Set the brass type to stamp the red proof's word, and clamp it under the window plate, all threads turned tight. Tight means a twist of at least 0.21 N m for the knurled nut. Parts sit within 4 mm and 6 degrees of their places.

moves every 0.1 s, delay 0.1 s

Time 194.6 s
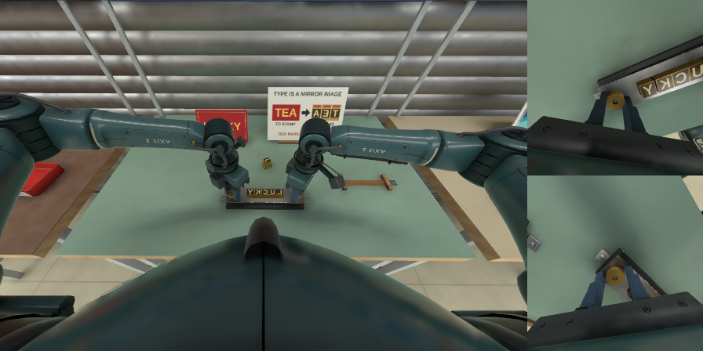C550 R529618325500600500464500407037e600555301 L478618325499600500566500425027e409545305 E500551

R499500500501443499500 L500499501500469499500e498500499
R500500500501443499500 L500500499500448500500
R501500500500443500500 L500500500500443500500
R500499500500443500500 L500500500500443500500
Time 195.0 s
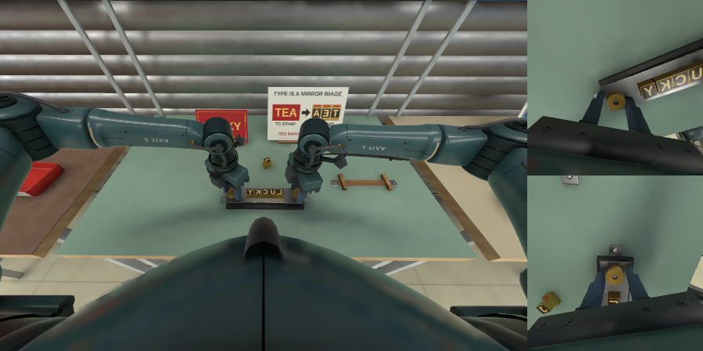C550 R529618324500600500545500411037e600553302 L478618325500600500591501459037e408545305 E500551

R500500500501443500500 L500500500499443500500
R500500500501443500500 L500500500499443500500e500501500
R500500500501443500500 L500500500500443500500
R500500500501443500500 L500500500500444500500
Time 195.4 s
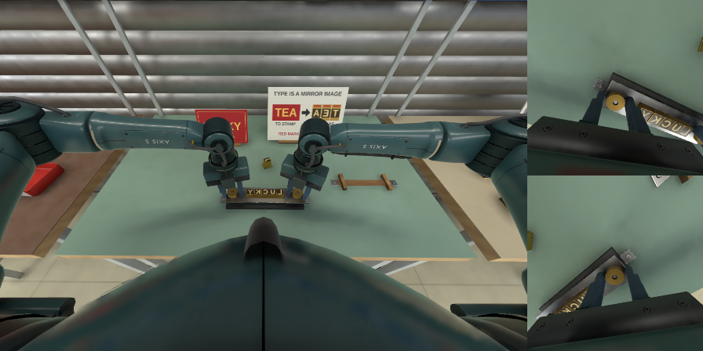C550 R529618325500600500596500474037e599551302 L478618325500600500591500541037e408546305 E500551

R500500500501443500500e500493501 L500500500500444500500
R500500500501443500500 L500500500500443500500
R499500500501450500463 L500500500500443500500
R500500500500487499500 L500500500499443500500
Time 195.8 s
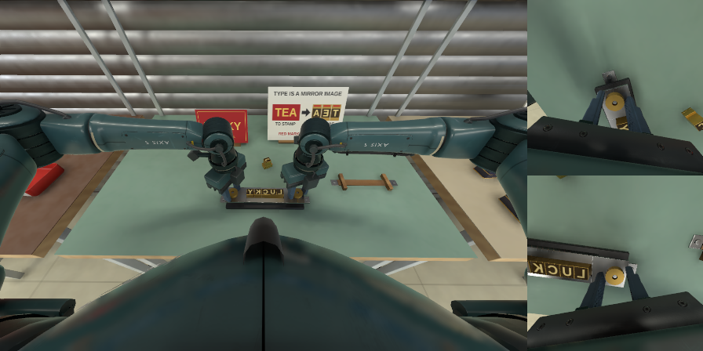C550 R529618325500600500585500553037e599548303 L478618325500600500532500595037e407548304 E500551

R500500500499527500500 L500500500499443500500e501502500
R500500500499547500500 L500500500500443500500
R500500500499551500500 L500500500500444501500
R500500500499552500500 L500500499499444501500
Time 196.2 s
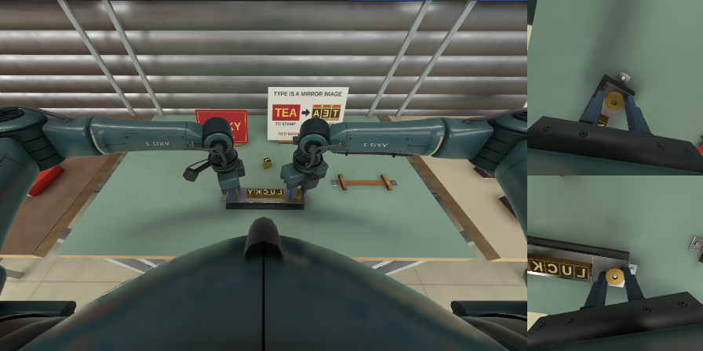C550 R529618325501600500598499520028e599550303 L478618325500600500451500587037e407550304 E500551

R500500500499552500500 L501500500500443500500
R500500500499551500500e502502499 L500500500500443500500
R500500500499551500500 L500500500500443500500
R500500500499551500500 L500500500500444500500e499503499
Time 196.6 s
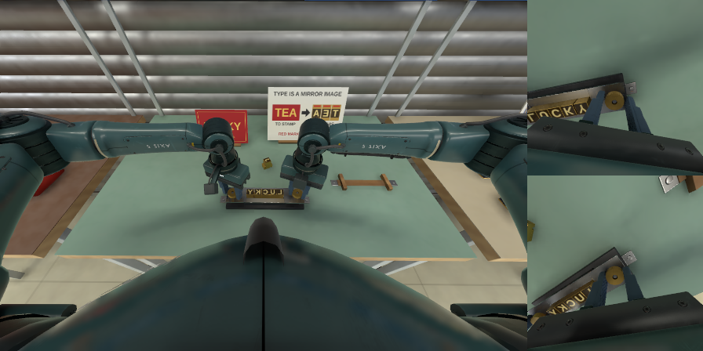C550 R529618325500600500585500447028e599552302 L478618325500600500403500523037e407553304 E500551

R500500500499551500500 L500500500499443500500
R500499500499551500500 L500500500499443500500
R501499500499551500500 L500500500499443501500
R501499500499551500500 L500500500500443501500
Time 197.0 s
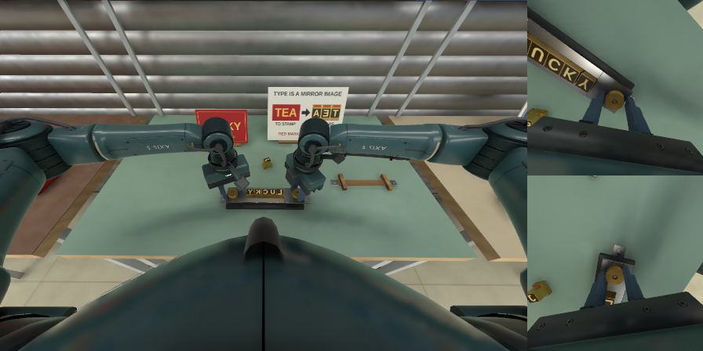C550 R529618325500600500527500404028e600554302 L478618325500600500417500444037e407555303 E500551

R501499500499552500500 L500500500500451500463
R501499500499552500500e501502499 L500500500500490500500e500498500
R501499500499551500500 L500500500500531500500
R501499500498551501500 L500500500500553500500
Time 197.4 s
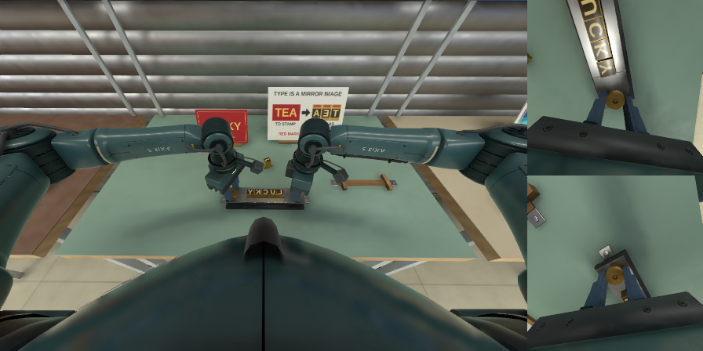C550 R529619325500600500453500411028e600556301 L478618325500600500445500417029e407555303 E500551

R501499500499548501500 L500500499500557500500
R501499500499531500500 L500500499501557500500
L500500499501557500500
L500500499500558499500e499492501
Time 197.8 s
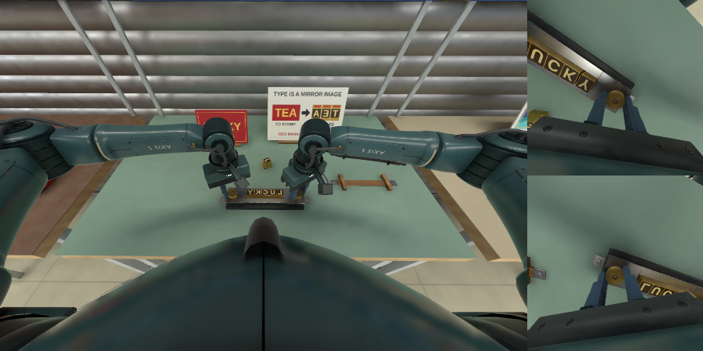C550 R529619324500600500414500449028e600558301 L478618325500600500401500484029e407554304 E500551

R501499500500500500500 L499500499500558500500
L499500499500557500500
L498500499500557500500
L498500499500557500500
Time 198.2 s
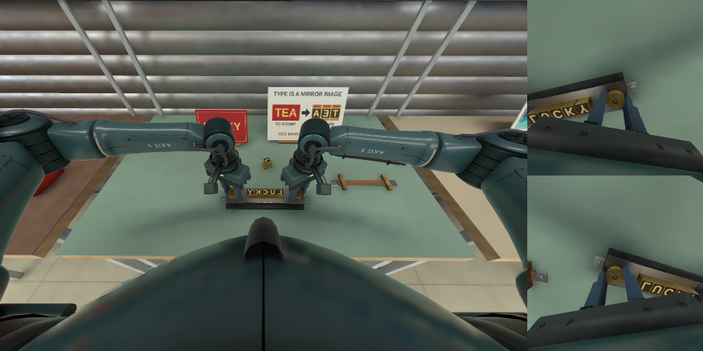C550 R529618324500600500414500449028e600558301 L478618325500600500422500563029e408551304 E500551

L498500499500557500500
L498500500500557500500e498494500
L497500500500557500500
L497500500500557500500
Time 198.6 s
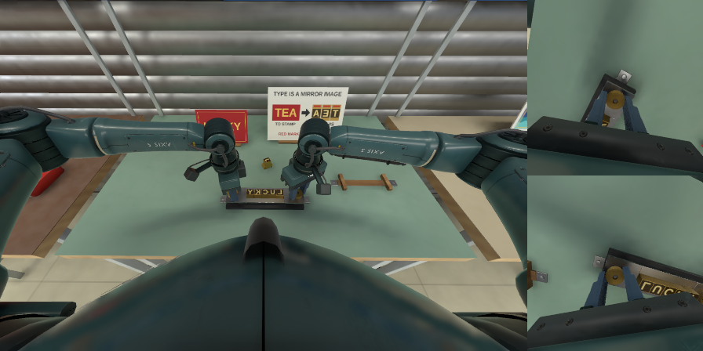C550 R529618325500600500414500449028e600558301 L479618325500600500494500600029e408549305 E500551

R501499500500503500500 L497500501501557500500
R501499500500521500500 L497500501501556500500e499494500
R501499500499541500500 L497500501501554500500
R501499500499552501500 L498500501501554500500
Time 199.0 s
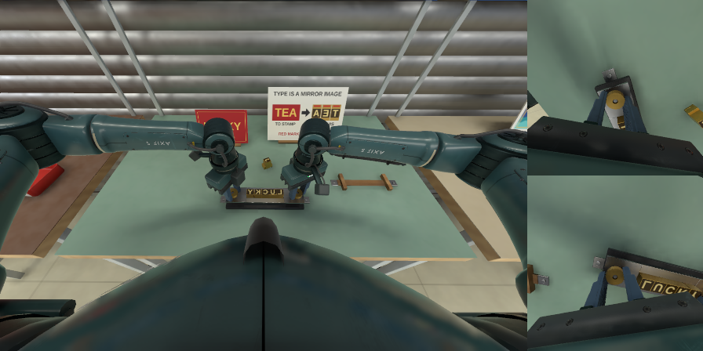C550 R529619325500600500405500467028e600559300 L478618325500600500569500572029e408547305 E500551

R501499500499555501500e501505498 L500499500501555500500
R501499500499555500500 L500499499500554500500
R501499500499556500500 L499500498500555500500
R501500500499555500500 L499500499500555500500e501493501
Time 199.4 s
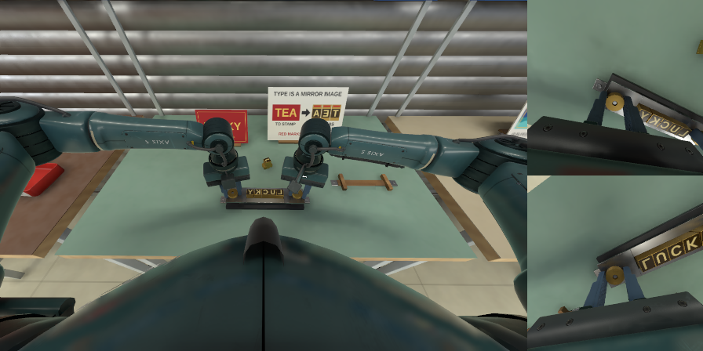C550 R529618324500600500410500543029e600561300 L478618325500600500600500503030e408546305 E500551

R501500500499551500500 L499500499501552500500
R501500500500533500500 L499500500501533500500
R500500500500515500500 L498500500500513500500
hold
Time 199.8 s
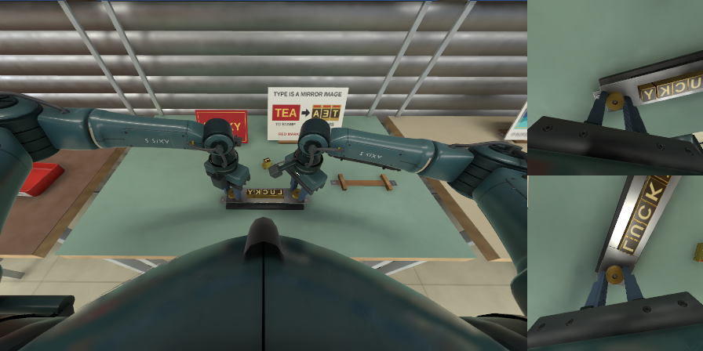C550 R529618325500600501447500585028e600563299 L478618325500600500586500448028e408545305 E500551

hold
R500500500500502500518 L499500500500501500518
hold
hold
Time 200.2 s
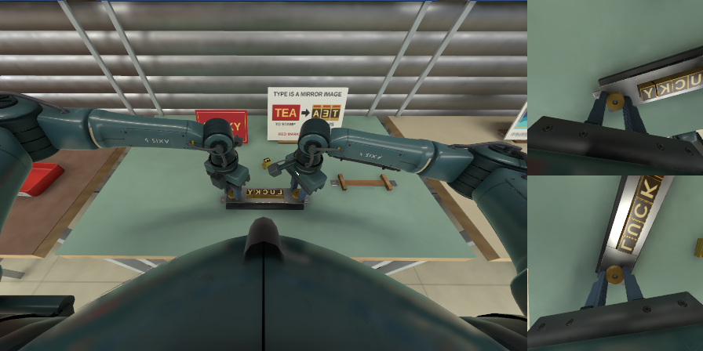C550 R529618325500600501449500586035e600563299 L478618325500600500585500448034e408545305 E500551

hold
R500498500 L500498500
R500488500 L500488500
R501478499 L499477500
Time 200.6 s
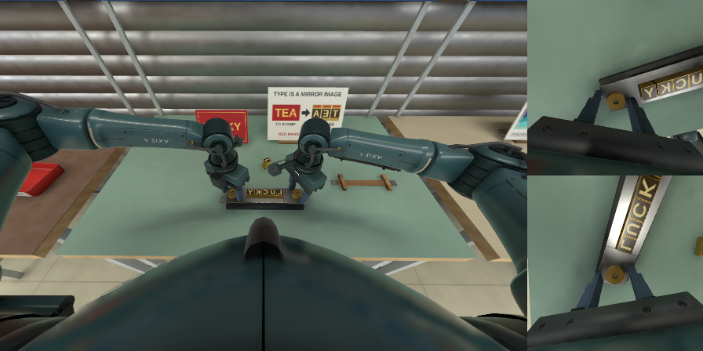C550 R529618325500600500449500586046e600563299 L478618325500600500585500447046e408544305 E500551

R507476497e509486499 L493476498
R515479496 L486479496
R525475492 L475475492
R532469489 L468468489
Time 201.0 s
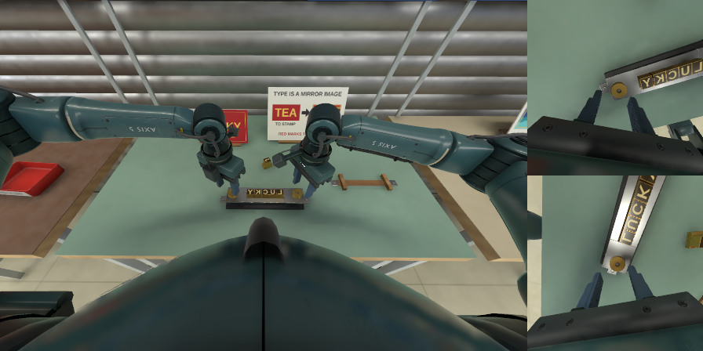C550 R533608323500600500449500586046e606557297 L474608324500600500585500447046e401538301 E500551

R528471490 L472471490
R520480493 L481481493
R510491498 L490491498
hold
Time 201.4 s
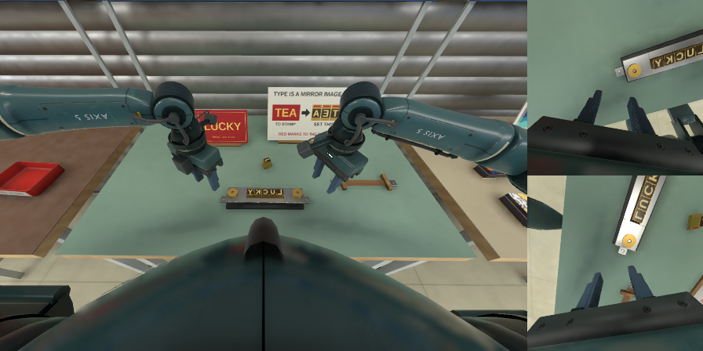C550 R544597320500600501450499586046e613552291 L463597320501600500585500447046e393535294 E500551

R500500500
R500500500500499500500
hold
hold
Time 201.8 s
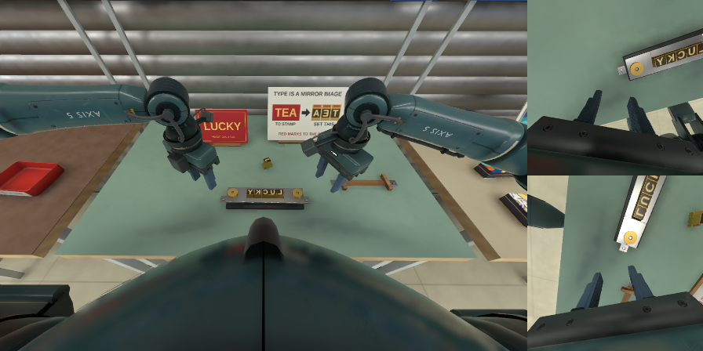C550 R544597320500600500449500586046e613552291 L463597321500600500585500447046e393535294 E500551

hold
hold
hold
hold
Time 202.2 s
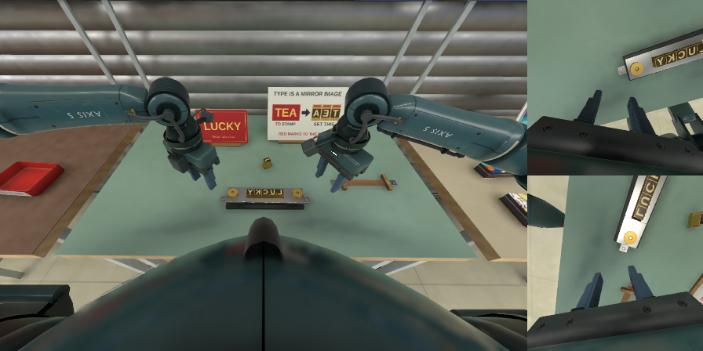C550 R544597320500600500449500586046e613552291 L463597321500600500585500447046e393535294 E500551

hold
hold
hold
hold
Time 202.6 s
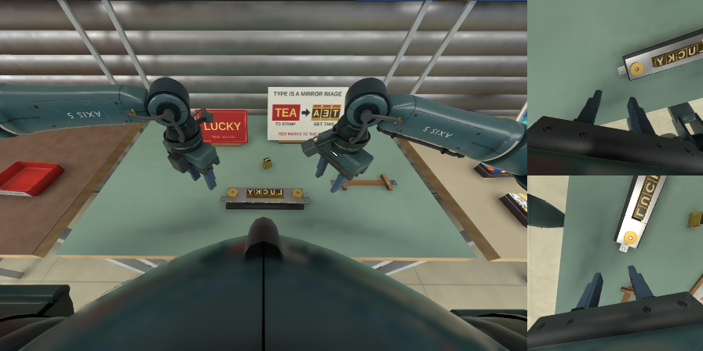C550 R544597320500600500449500586046e613552291 L463597321500600500585500447046e393535294 E500551

done
